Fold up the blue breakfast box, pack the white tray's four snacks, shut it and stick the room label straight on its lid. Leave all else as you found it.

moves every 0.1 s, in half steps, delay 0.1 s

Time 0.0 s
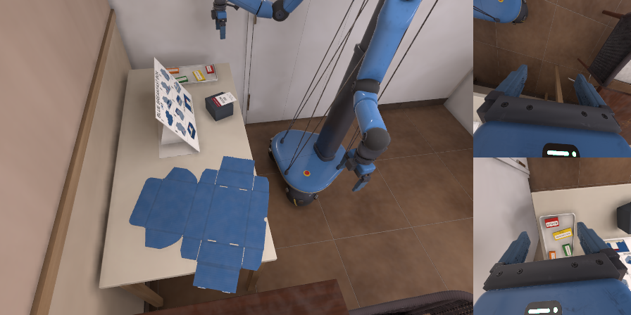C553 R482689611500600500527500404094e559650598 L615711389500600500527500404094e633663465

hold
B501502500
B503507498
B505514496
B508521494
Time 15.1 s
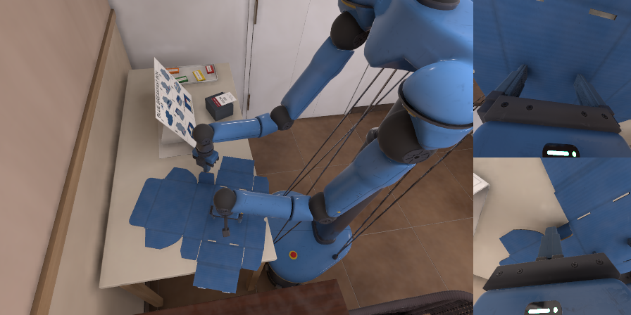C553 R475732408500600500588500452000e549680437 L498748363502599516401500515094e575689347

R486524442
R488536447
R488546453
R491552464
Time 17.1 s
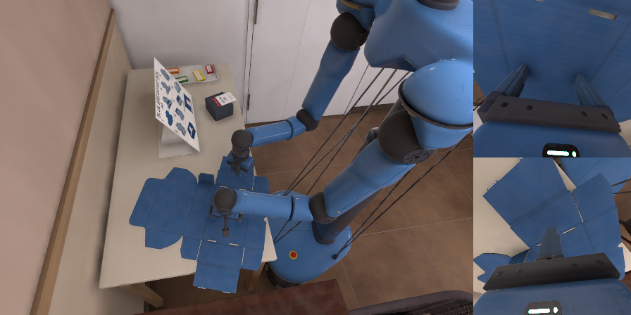C553 R512737408499600500588501452000e577690446 L498748363502599516401500515094e575689347

R590514550
R591514548
R585518545
R550540526
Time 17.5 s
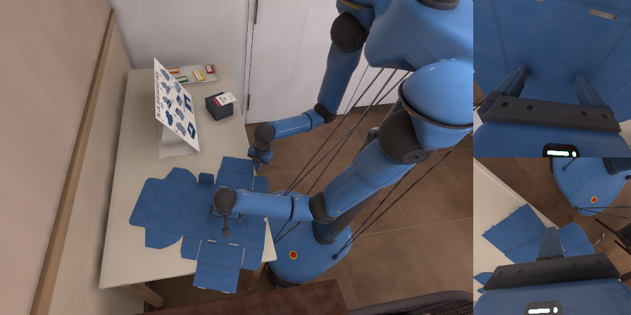C553 R535740421499600500588501452000e603689461 L498748363502599516401500515094e575689347

R511558504
R494552491
R493534484
R493518482
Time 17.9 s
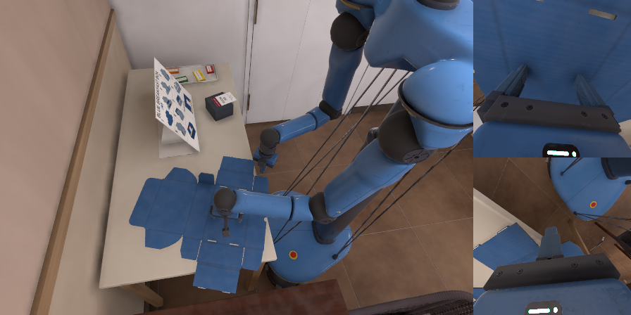C553 R537750420500600500588500452000e605689462 L498748363502599516401500515094e575689347

R493506482
R494500480
R494498478
R495496485
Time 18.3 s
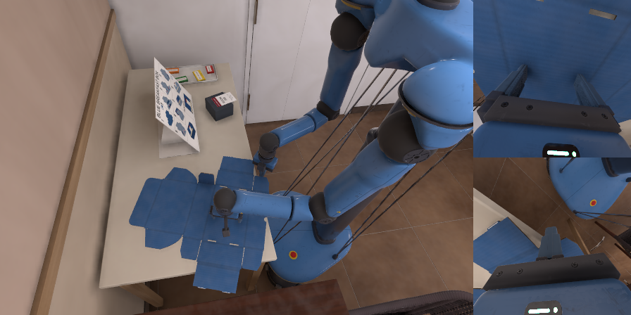C553 R537751417500600500588500452000e602689462 L498748363502599516401500515094e575689347

R494490491
R494478491
R494468489
R493464484
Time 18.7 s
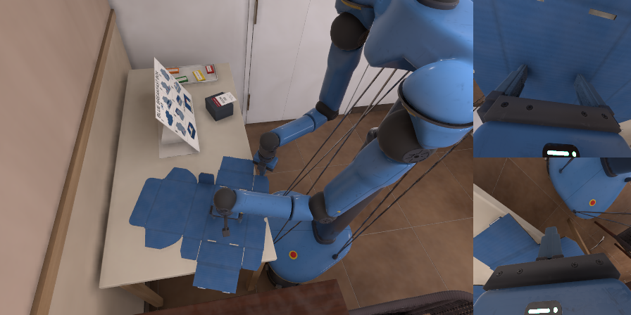C553 R537747416500600501588501452000e601689461 L498748362502599516401500515094e575689347

R491464482
R492464478
R491464474
R490468468
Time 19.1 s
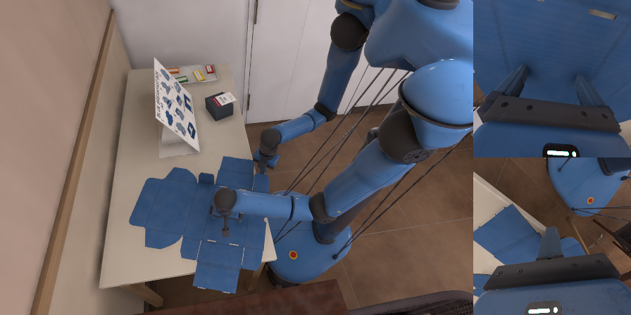C553 R536739413500600501588500452000e599690460 L498748362502599516401500515094e575689347

R489472461
R488478457
R487484453
R488492447
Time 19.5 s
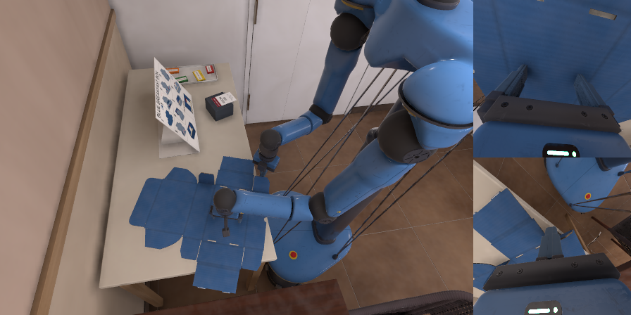C553 R535733405500600500588500452000e594690457 L498748362502599516401500515094e575689347

R488502443
R486514442
R486524442
R488534447
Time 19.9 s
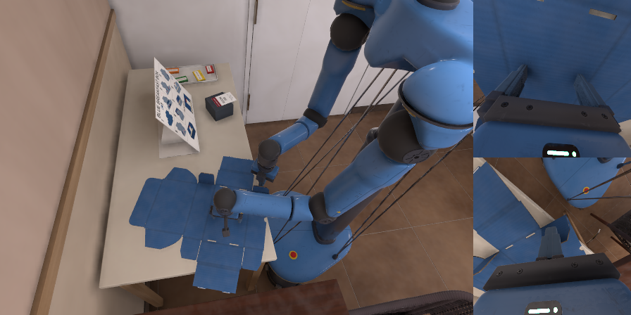C553 R533734393500600500588501452000e587691450 L498748362502599516401500515094e575689347

R488544453
R491550464
R493552474
R494538487
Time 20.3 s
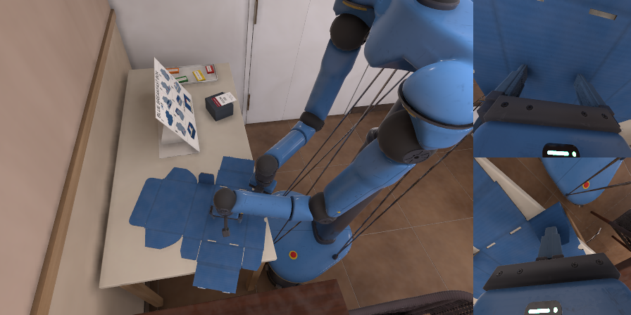C553 R531744383500600500588500452000e582690445 L498748362502599516401500515094e575689347

R495520495
hold
hold
R486466501 L500490498
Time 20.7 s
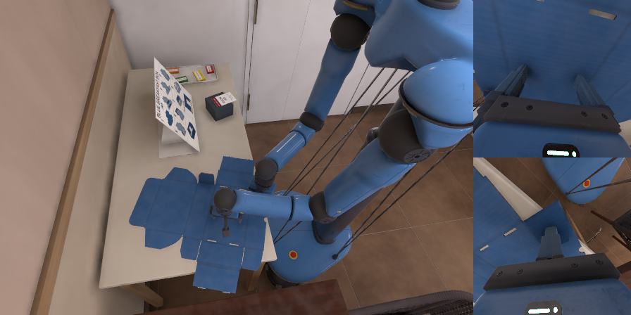C553 R531747383499600500588500452000e582690444 L498748362502599516401500515094e575689347

R471428501500498500540 L495454493502498498460
R450424493496492501540 L471442470498492502460
R434446483491482502540 L453458444494484501460
R423476475489474504540 L444476432492480500500
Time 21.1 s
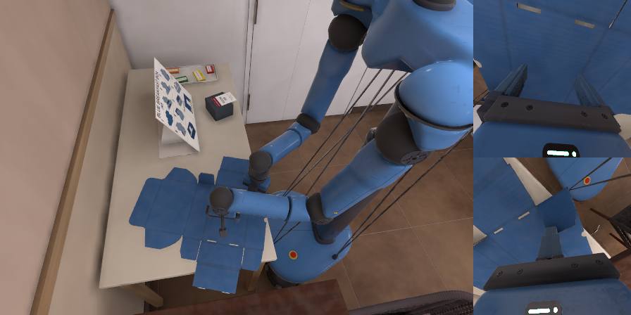C553 R523734381499600497590499456000e579689441 L493740358502599515401500511093e573689346

R415502468487470506540 L438486429488478500460
R411516465485468505540 L436492429488478500460
R416528468485470505540 L434492427488478500460
R443556477489480504540 L439492425488480500460
